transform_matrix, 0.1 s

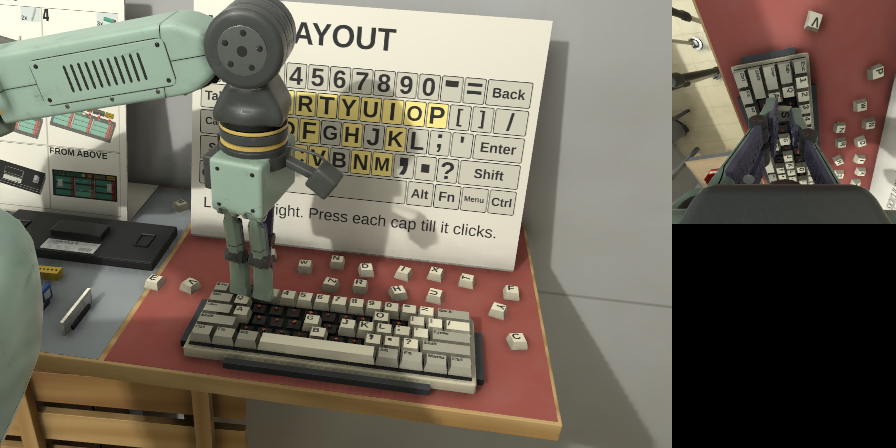R 497 -274 69, 0 0 -100, 93 -38 0, 14. Camera -89 -306 474, 86 -7 -50, -6 -100 4
matrix: 0.375 0.927 0.003 0.497 0.927 -0.375 0.003 -0.274 0.004 0.002 -1.000 0.069; gripper: 0.014

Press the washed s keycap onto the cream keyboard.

matrix: 0.217 0.976 0.003 0.488 0.976 -0.217 0.003 -0.276 0.004 0.002 -1.000 0.062; gripper: 0.000
